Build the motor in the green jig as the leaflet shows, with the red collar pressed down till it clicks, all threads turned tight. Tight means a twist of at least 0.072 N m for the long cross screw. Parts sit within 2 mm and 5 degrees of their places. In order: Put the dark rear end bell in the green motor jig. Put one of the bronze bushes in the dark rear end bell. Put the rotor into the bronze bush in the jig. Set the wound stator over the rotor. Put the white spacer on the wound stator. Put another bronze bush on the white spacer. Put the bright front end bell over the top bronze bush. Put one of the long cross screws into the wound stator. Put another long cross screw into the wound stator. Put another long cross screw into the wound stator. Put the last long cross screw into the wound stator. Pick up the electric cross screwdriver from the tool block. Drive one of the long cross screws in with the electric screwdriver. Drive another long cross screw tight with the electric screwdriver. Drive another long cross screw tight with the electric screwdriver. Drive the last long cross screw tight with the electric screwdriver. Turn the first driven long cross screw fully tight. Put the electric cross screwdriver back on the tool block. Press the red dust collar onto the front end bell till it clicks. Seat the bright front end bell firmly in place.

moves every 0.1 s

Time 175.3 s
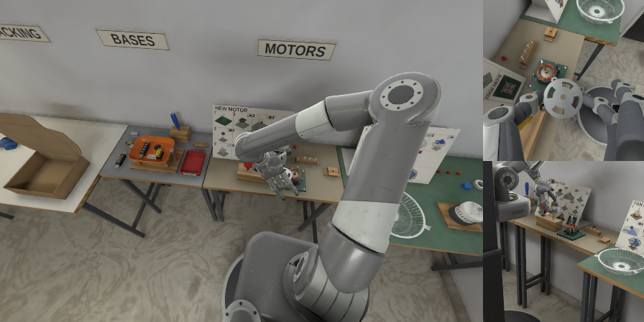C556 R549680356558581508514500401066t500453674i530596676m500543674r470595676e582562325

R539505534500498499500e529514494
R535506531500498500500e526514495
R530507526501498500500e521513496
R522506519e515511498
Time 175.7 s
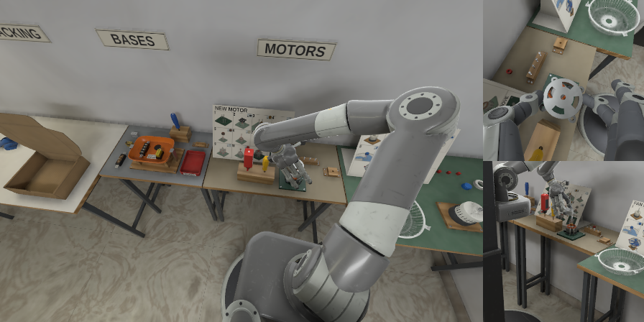C556 R565683369558581509516499401066t500453674i530595676m500543674r470595676e594568322

R512505511
R505503505
R502501502500499500500
R500500500
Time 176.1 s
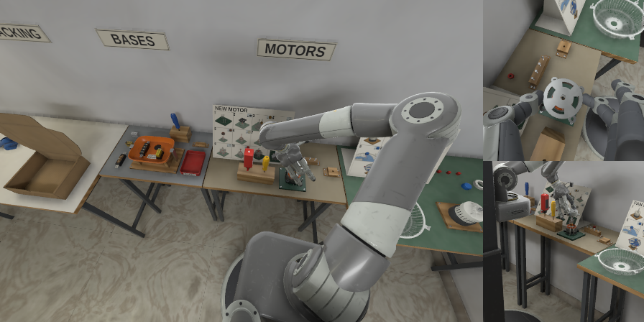C556 R569684372558581510517500402066t500453674i530595676m500543674r470595676e597571322

hold
hold
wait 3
R500500500
R501501501501501500500
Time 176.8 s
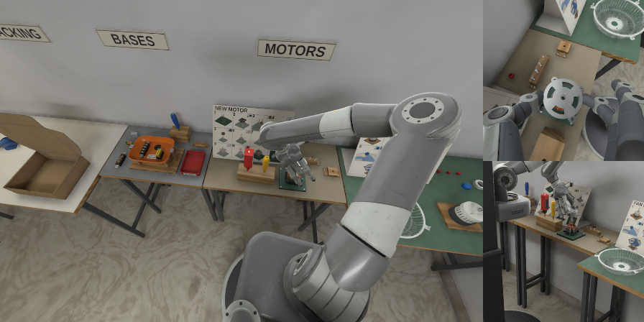C556 R569684372558581510517500402066t500453674i530595676m500543674r470595676e597571322

R501503501
R500504500
R500505499
R500505500
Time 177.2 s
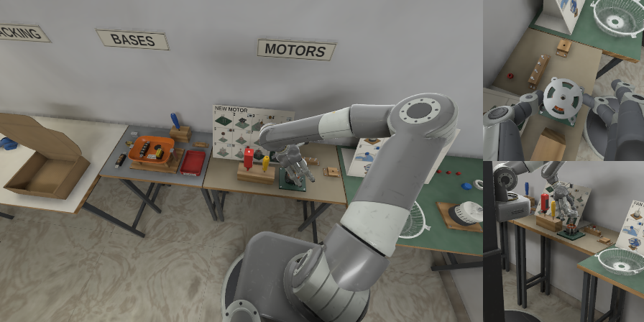C556 R569686372558581510517500401066t500453674i530595676m500543674r470595676e596572323

R500505500
R500505500
R500505500
R500505500e503507502
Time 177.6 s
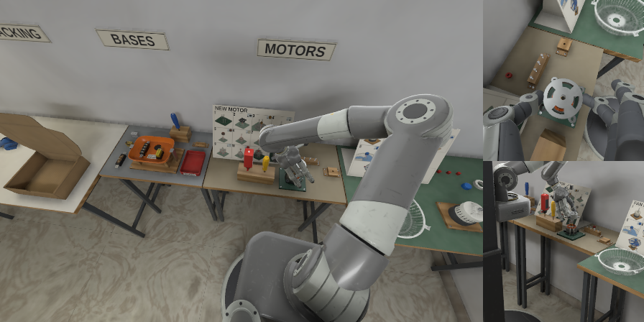C556 R569689372558581510517500401066t500453674i530595676m500543674r470595676e596573324

R500505500
R500505500
R500505500
R500505500
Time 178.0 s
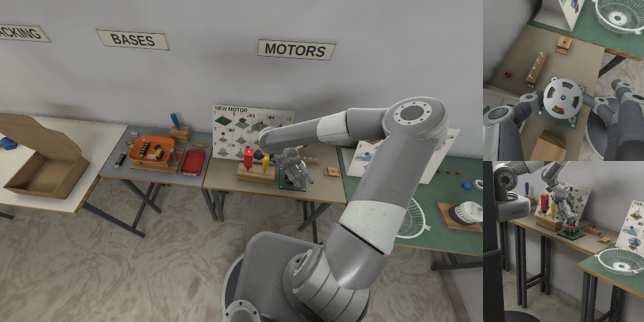C556 R569691372558581510517500401066t500453674i530595676m500543674r470595676e597575325

R500505500
R500506499
R500506499
R500505500
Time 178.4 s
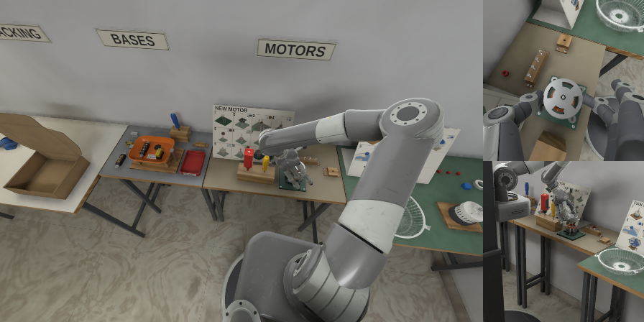C556 R569694372558581510517500401066t500453674i530595676m500543674r470595676e597577326

R500505500
R500505500
R500505500
R500505500
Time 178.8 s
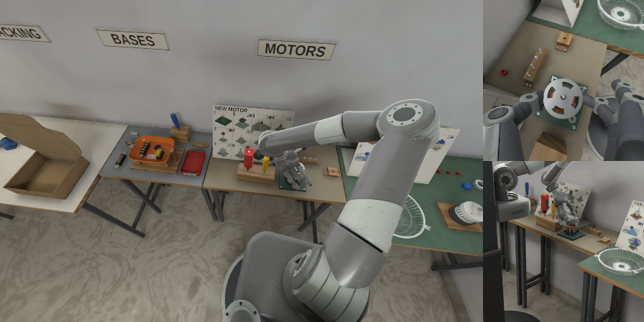C556 R569696372558581510517500401066t500453674i530595676m500543674r470595676e596578327

R500505500e503507502
R500505500
R500505500
R500505500
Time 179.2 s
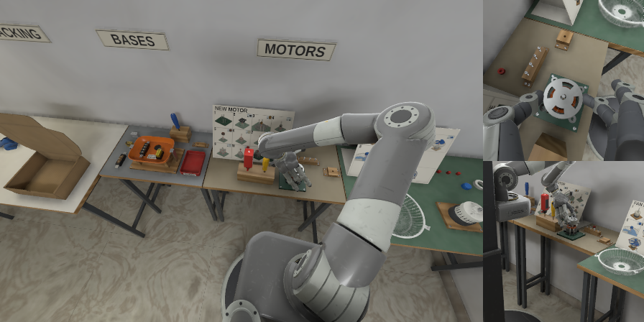C556 R569699372558581510517500401066t500453674i530595676m500543674r470595676e597581328

R500505500
R500505500
R500505500
R500505500
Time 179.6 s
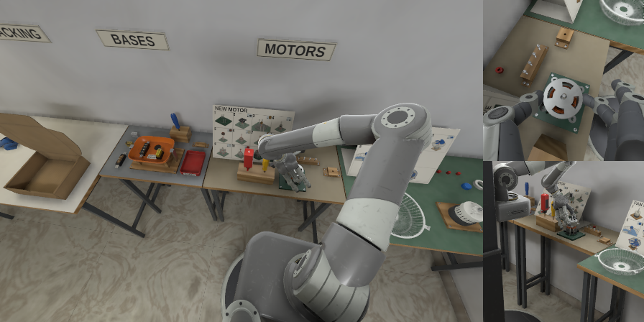C556 R569701372558581510517500401066t500453674i530595676m500543674r470595676e597583329

R500505500
R500505500
R500505499
R500505499
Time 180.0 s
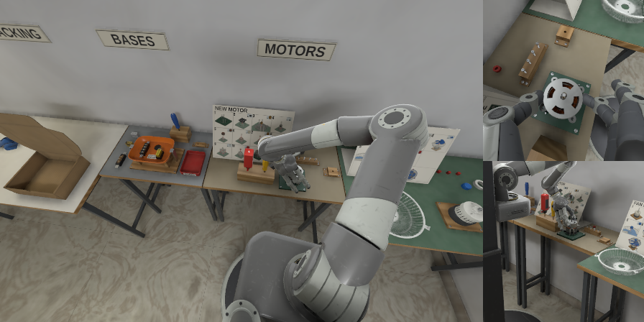C556 R569704372558581510517500401066t500453674i530595676m500543674r470595676e596584330

R500505500e502507501
R500505500
R500504500
R500502500
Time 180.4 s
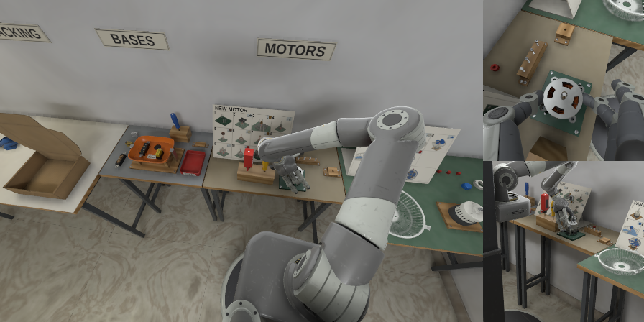C556 R569705372558581510517500401066t500453674i530595676m500543674r470595676e597586330

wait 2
Rt500505499m500493499
R500499500t500501500m500500501
R500498500t500498502m500501503
R500498500t500497502m500502504
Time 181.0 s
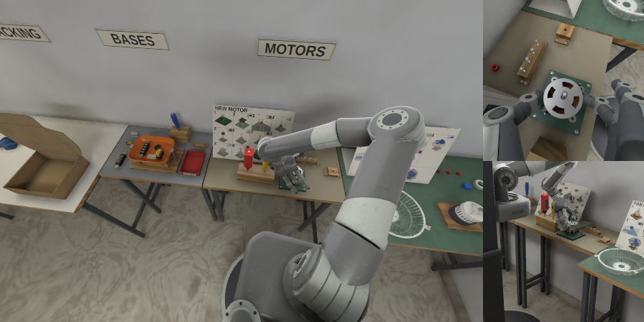C556 R569705372558581510517500401069t500452675i530595676m500545676r470595676e597586330

R501496500t500496501m500503502
R501492500t500495500i500508496m500506501r500509496
R500486499i500517491m500506500r500519490
R499481499t500496500i500522486r500519489e502486493
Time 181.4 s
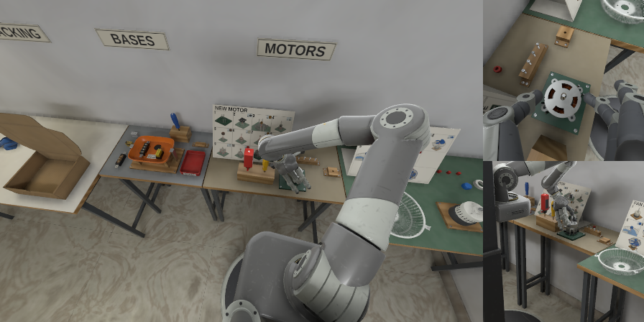C556 R569701372558581510517500401078t500448675i530604672m500550678r470604672e597583329

R500479500i500518487r500514491e502486492
R500480500i500510492r500509493e500486493
R500484500i500508493m500501500r500507494
R500490500i500508493
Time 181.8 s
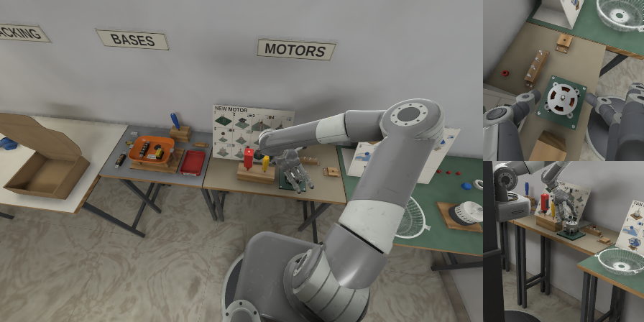C556 R569693372558581510517501401083t500445676i530620662m500552678r470618663e597577326

Ri500505496r500505496
Ri500505496
R500500500r500505496
Rr500505496
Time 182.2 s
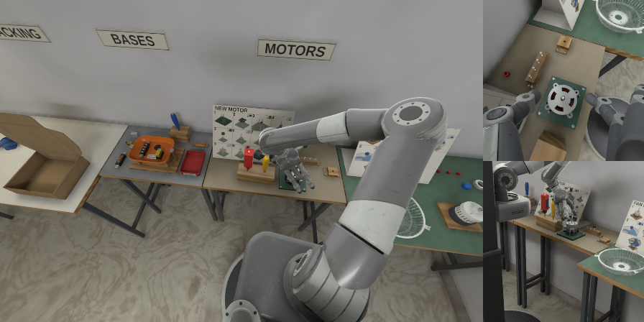C556 R569692372558581510517500401083t500446676i530624658m500552678r470622660e597576325

hold
Ri500502498
hold
Rr500502498
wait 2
R502501502499499502500t500508496i500502498m500491495r500502498
R505502505499498504500t500512491m500488490
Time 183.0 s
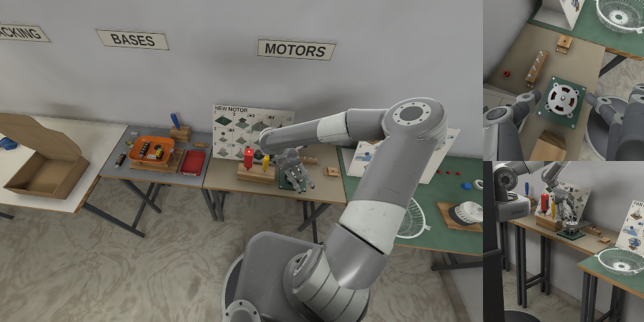C556 R570692373557582510517500402079t500447675i530623659m500549677r470623659e598576325

R511503509498496508500t500512488m500487486
R515504513497494511500t500514485m500488487e537517479
R519506516496492514500t500511489m500489492e543525474
R521507519496491516500m500490497e542528471
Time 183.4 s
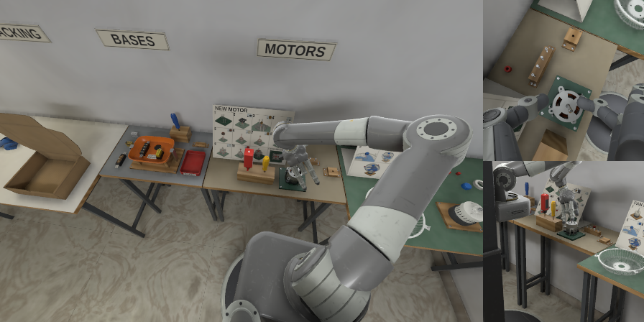C556 R575694378543590510526498403044t500465660i530622659m500532661r470622659e612583317

R520507520496491516500t500503498m500490499e537532473
R517506522496491516500t500502500m500494499e530535478
R512507524495491516500t500503502m500495500e520534487
R508508525494491516500t500505502m500496500e511533496
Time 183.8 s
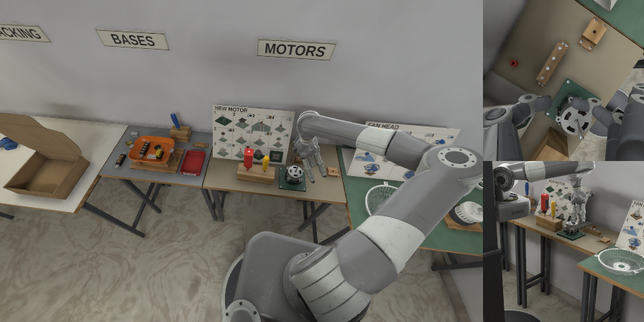C556 R581697386521597507537499407032t500469656i530622659m500523660r470622659e624597308

R505508527493491515500t500506501e504536504
R504509526493491515500t500505500
R503512523493491515500t500504500
R503514519493491514500t500501500
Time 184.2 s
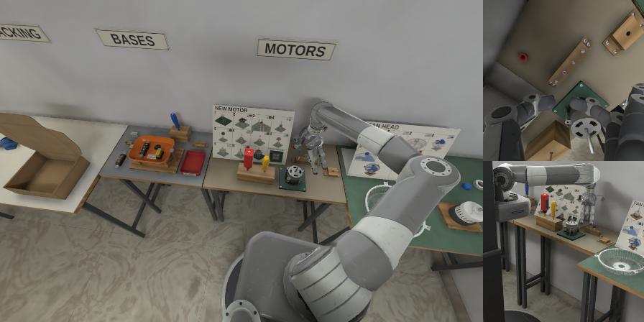C556 R583701397497600497550499413023t500474658i530622659m500520660r470622659e624612312

R502516513493492512500t500501499i500502498m500497499r500502498
R501516508494494510500t500503500i500503497m500501500r500503497
R501513504495496507500t500502499i500502498m500498499r500502498
R501509501497497505500t500502500i500504496m500501500r500504496
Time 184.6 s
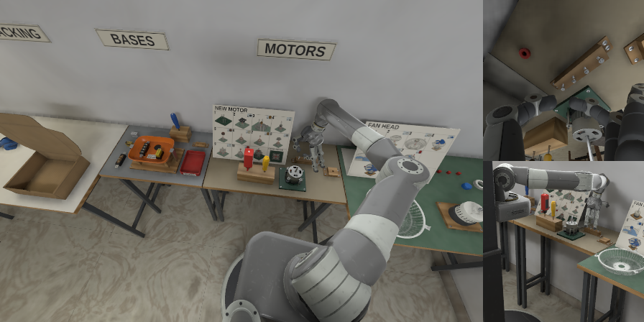C556 R583708402480597484560499420019t500477658i530621660m500519660r470621660e618622318

hold
R500501499
Ri500505496r500505496
hold
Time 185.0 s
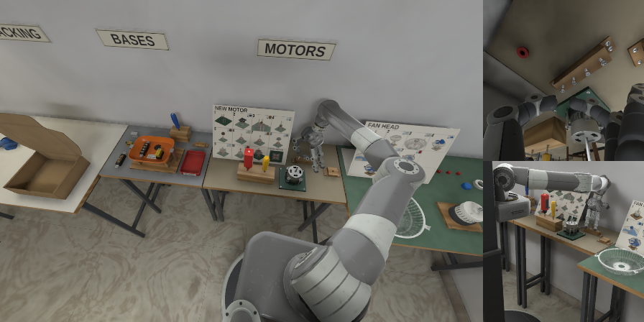C556 R583709402478596483561500421019t500478658i530622659m500520660r470622659e618623319

Ri500503497r500503497
hold
hold
R500502500
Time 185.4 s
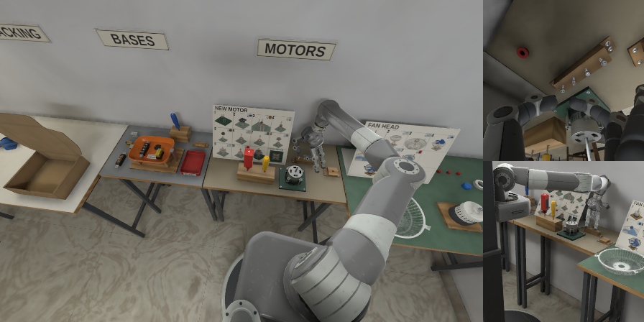C556 R583710402478596483561500421019t500477658i530625656m500520660r470625656e618623319

R500505501
R500508501
R499510500
R500510500
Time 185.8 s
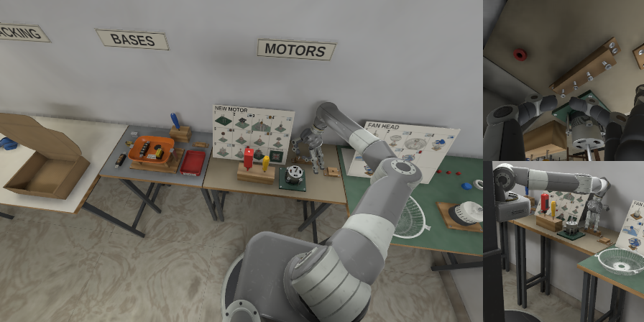C556 R583713402478596483561500421019t500477658i530625656m500520660r470625656e617625319

R500508500e499508500
R500505500
R500503500
hold
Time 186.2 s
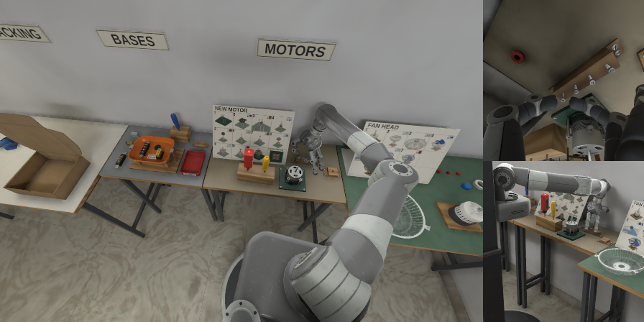C556 R583716403478596483561500421019t500477658i530625656m500520660r470625656e617628319

hold
R500500499
hold
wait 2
Rt500505500m500496501
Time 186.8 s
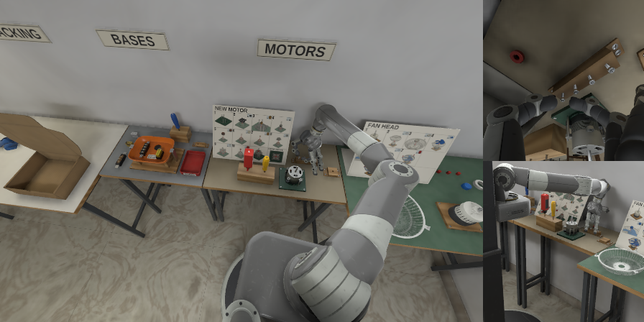C556 R583716402478596483561500421019t500478658i530625656m500520660r470625656e617628319

hold
Rt500505500m500495500
Rt500504500m500494500
Rt500503500m500495500
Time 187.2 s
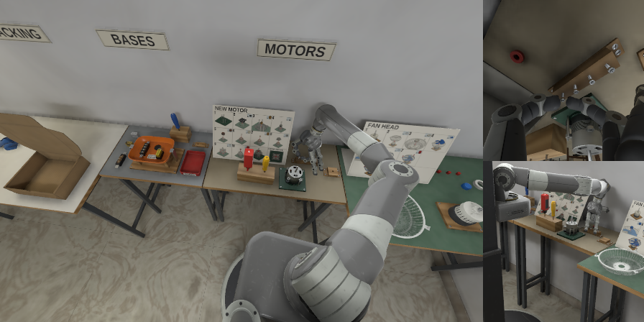C556 R583716402478596483561500421007t500483658i530625656m500513660r470625656e617628319

Rt500504500m500495500
Rt500504500m500494500
Rt500504500
R500499500t500500499i500499501m500497498r500499501
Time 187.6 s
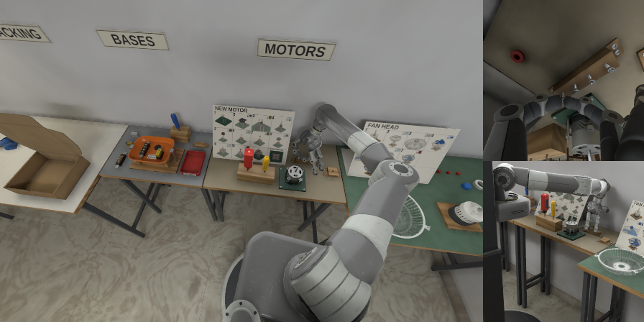C556 R583715402478596483561500421001t500485659i530625656m500510661r470625656e617628319

R500497500t500502497i500495504m500495496r500495504
R500492500i500493506r500493506
R500487500t500506497i500493506m500493497r500493506
R500483499i500492506m500493496r500492506
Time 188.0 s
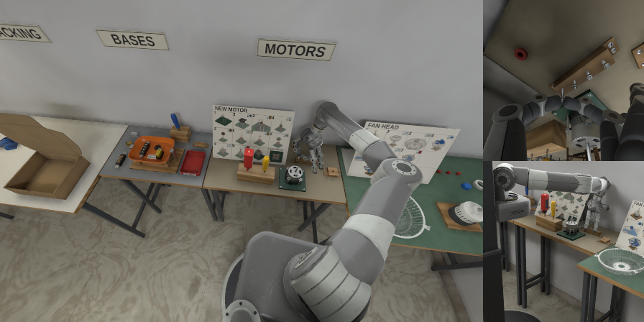C556 R583711402478596483561500421001t500485658i530618662m500509660r470618662e617625319

R500479498t500507497i500492506m500492496r500492506
R499478493t500507496i500492506m500491495r500492506
R497479485i500492505m500490495r500492505e511488489
R496481475i500492505m500489494r500492505e517488481
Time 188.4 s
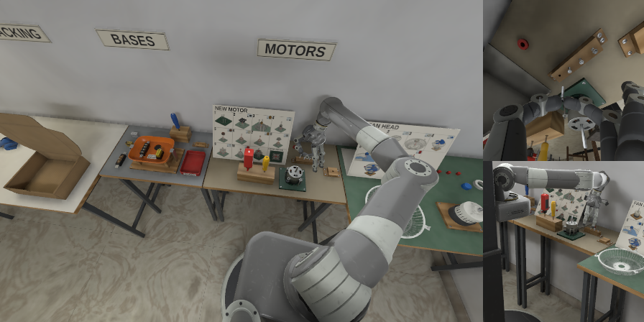C556 R582702397478596484561500421001t500485659i530608670m500510661r470608670e621619316

R495482465i500492505r500492505e521485473
R494485462i500492504r500492505e520488473
R494490466
R496496475i500496502r500497501
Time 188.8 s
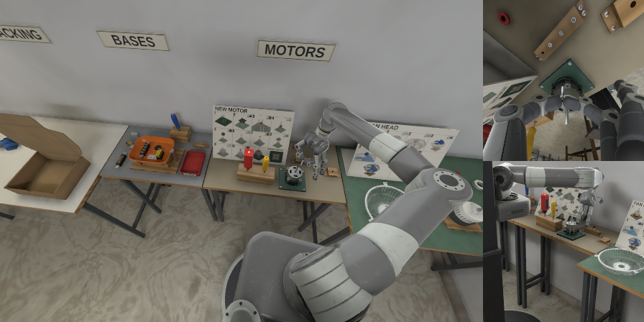C556 R580697382479596484561500420001t500485659i530599674m500510661r470600675e630614304

R498500485i500495502r500499500
R498501494r500499500
Rr500497501
R500500500
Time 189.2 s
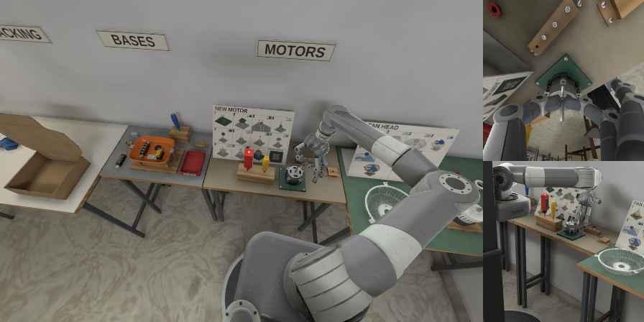C556 R580697380478596483561500421001t500485659i530595676m500510661r470597675e631613301

Rr500497501
hold
R500500500500499500500
hold
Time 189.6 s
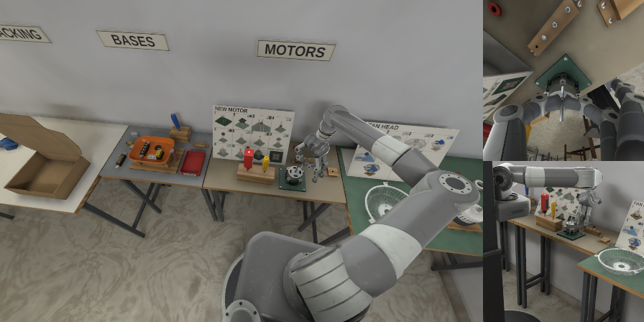C556 R580697379478596483561500421001t500485659i530595676m500510661r470595676e631613301

hold
R499501500
R499503500499500498500
R499504500498500498500
R499504500
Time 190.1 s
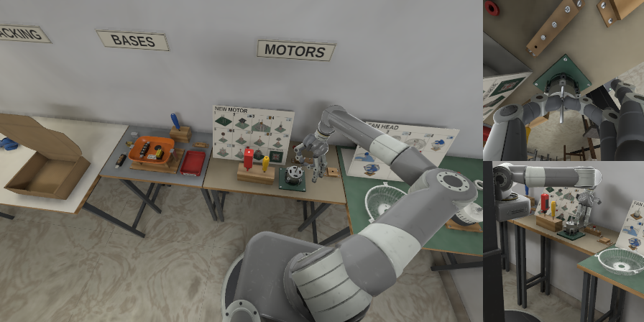C556 R579698380480596482561498421001t500485659i530595676m500510661r470595676e630613302

R500505500
R501505499
R500504500
R500504500
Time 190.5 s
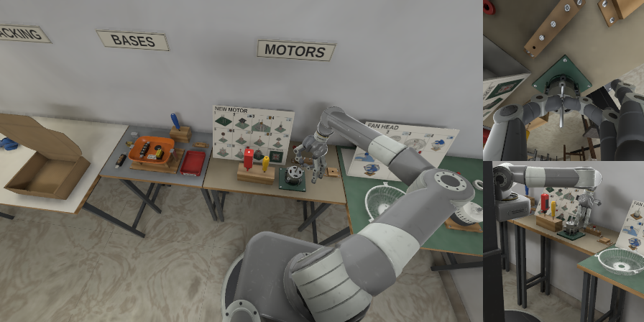C556 R579700379480596481561498421001t500485659i530595676m500510661r470595676e630614303

R500504500
R500503500
R500502500
R500502500
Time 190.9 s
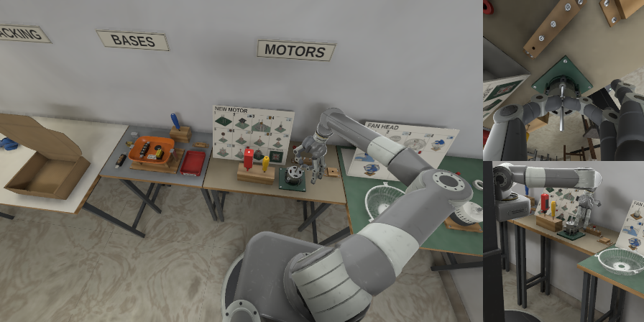C556 R579702379480596481561498421001t500485659i530595676m500510661r470595676e630615303

R500502500
R500502500e501504498
R500502500e501504498
R500502500e501503498
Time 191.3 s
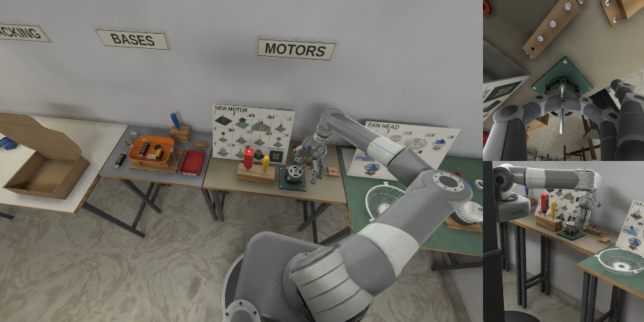C556 R579702379480596481561498421001t500485659i530595676m500510661r470595676e630615303

R500502500
R500505499
R500505500
R500505500
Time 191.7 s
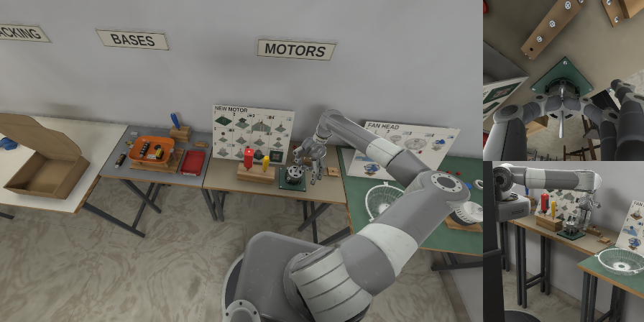C556 R579704379480596481561498421001t500485659i530595676m500510661r470595676e630617303

R500505500
R500505499
R500505499
R500505500
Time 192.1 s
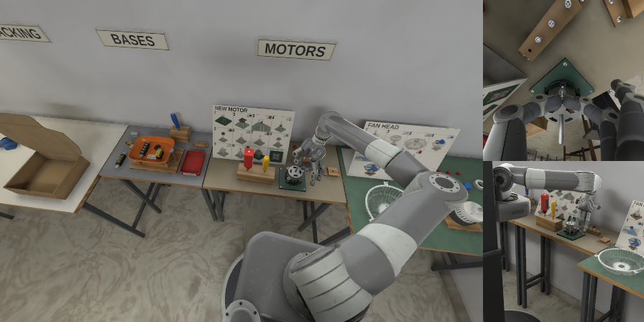C556 R579706379480596481562498421001t500485659i530595676m500510661r470595676e630618303

R500505500
R500506500
R500504500
hold
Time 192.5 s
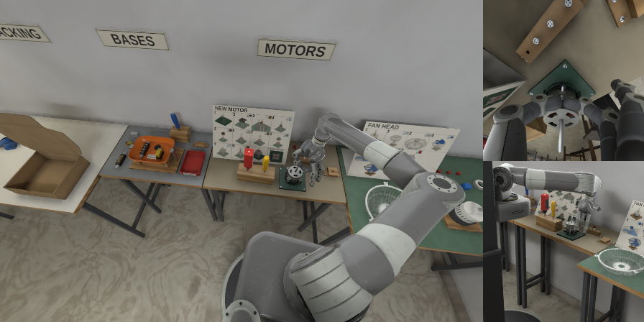C556 R579708379480596481561498421001t500485659i530595676m500510661r470595676e630619303

hold
Rt500506496m500492496
R500499500t500502499m500497499
R500498500t500499500m500501500
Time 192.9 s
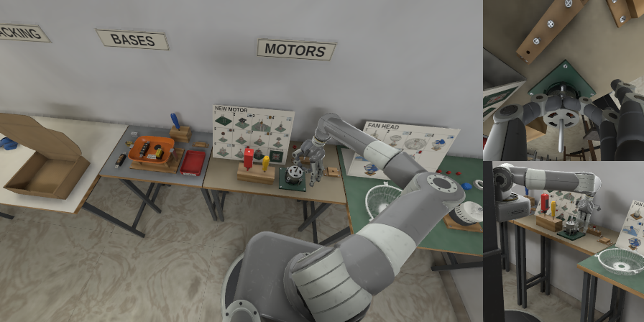C556 R579708379480596481561498421001t500485659i530595676m500510661r470595676e630619303

R500497499t500497500m500502500
R500496499t500496500m500504500
R500493500t500492500i500510495m500510500r500510495
R500487501t500494499i500517491r500519489e501495499
